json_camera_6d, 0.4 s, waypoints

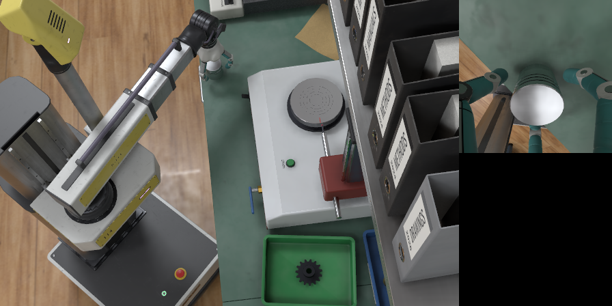R -56 -298 2132, 9 41 91, 51 76 -39, 81, tips 0 -48 147, 42 24 146, -43 24 147. Camera 2646, -9 -41 -91
{"arm": {"position": [-0.056, -0.298, 2.132], "rotation": [0.853, -0.502, 0.140, 0.513, 0.763, -0.393], "gripper": 0.081, "thumb": [0.000, -0.048, 0.147], "index": [0.042, 0.024, 0.146], "middle": [-0.043, 0.024, 0.147]}}

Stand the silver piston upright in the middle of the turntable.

{"arm": {"position": [-0.056, -0.295, 2.131], "rotation": [0.853, -0.502, 0.140, 0.513, 0.763, -0.393], "gripper": 0.067, "thumb": [0.000, -0.040, 0.147], "index": [0.036, 0.021, 0.146], "middle": [-0.036, 0.022, 0.147]}}
